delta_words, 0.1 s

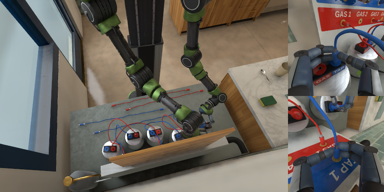R 288 921 207, 63 77 -2, 75 -61 25, 6, tips 0 -11 126, 12 11 130, -12 13 130. L 360 1037 303, -27 16 -95, -95 8 29, 6, tips 0 10 125, 12 -12 130, -12 -13 131. Base. Camera 1250, -3 89 46, 100 3 0

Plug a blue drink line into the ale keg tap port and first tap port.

R right 2 down 1 near 8 tipaway 0 close 6t500514491i500488493m500486492 L left 1 down 8 tipaway 0 close 6t500488492i500513493m500514492 B500500500
